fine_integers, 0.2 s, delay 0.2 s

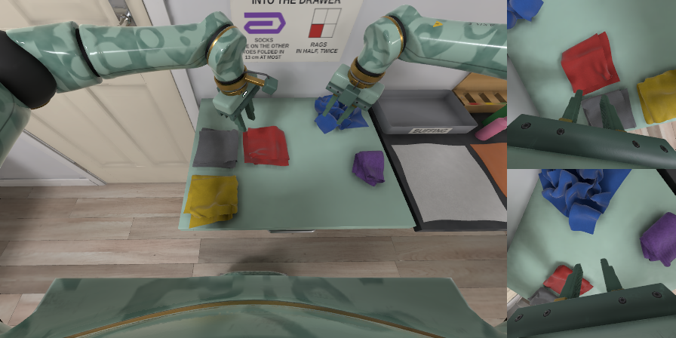R 565 -225 879, 7 13 -99, -56 -81 -14, 34. L 540 18 881, 7 -19 -98, -82 55 -16, 33. Base. Head 0 60. Camera 168 0 1271, 50 0 -87, 0 -100 0
56480,-22536,87875,-28663,8911,-382,3419,53966,1836,88136,14429,-27445,3076,3285,0,0,0,-13,10518

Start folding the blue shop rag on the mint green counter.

56524,-22461,87957,-28666,8908,-387,3419,53959,1890,88139,14448,-27432,3070,3285,110,-909,-76,-13,10532
